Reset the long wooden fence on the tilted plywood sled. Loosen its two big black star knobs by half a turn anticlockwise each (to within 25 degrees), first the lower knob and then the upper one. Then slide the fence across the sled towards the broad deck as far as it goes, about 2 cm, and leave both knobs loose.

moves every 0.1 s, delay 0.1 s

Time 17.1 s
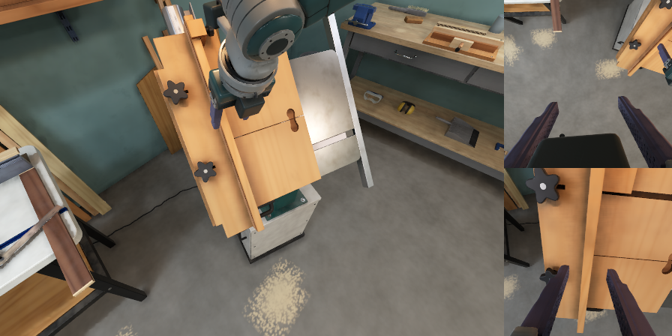C553 R490572331478586545590500544050e551496309 L453504272500600500566500575080e439465222

R503495495
hold
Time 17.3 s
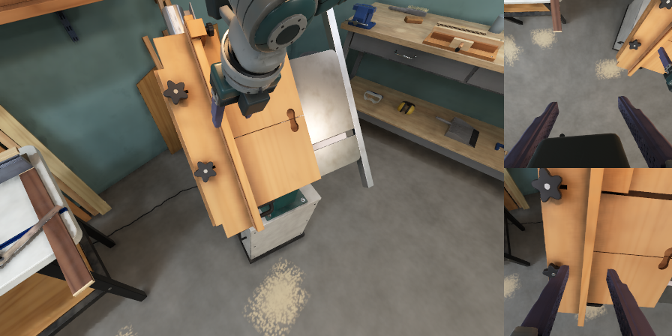C553 R490570329478586545590500543050e553495309 L453504272500600500566500575080e439465222

R500500500
hold
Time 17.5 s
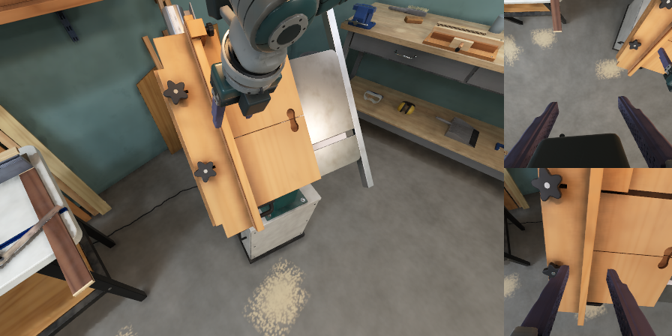C553 R491570328478587545590500543050e554495309 L453504272500600500566500575080e439465222

hold
hold
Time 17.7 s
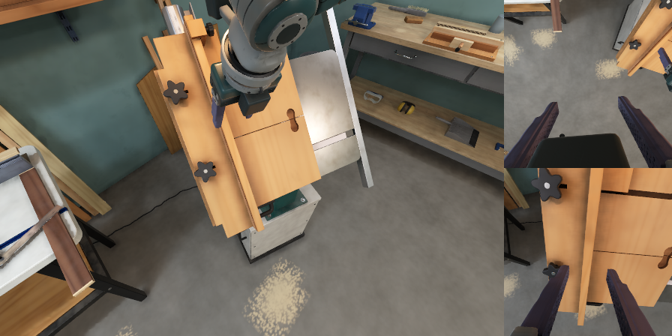C553 R491570329479587545590500543050e553495309 L453504272500600500566500575080e439465222

hold
hold
